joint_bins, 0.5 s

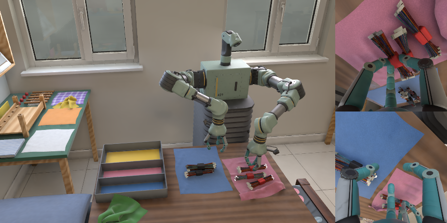R joints 115 31 -125 118 -100 73 146, 427 -147 84, 0 0 -100, -4 100 0, 61, tips 0 -39 146, 34 19 146, -33 19 146. L joints 101 9 -119 76 -89 73 40, 558 8 43, 0 -10 -99, 100 1 0, 11, tips 0 26 146, 5 -5 146, -6 -5 146. Torso joints 242. Base. Camera 1656 -542 973, -88 10 -47, 12 99 -2

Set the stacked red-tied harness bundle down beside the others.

128 128 128 128 128 128 128 110 128 128 128 128 128 128 128 128 128 125 128 127 128 126 125 128 0 128 128 128 128 128 128 128 128 128 128 128 128 128
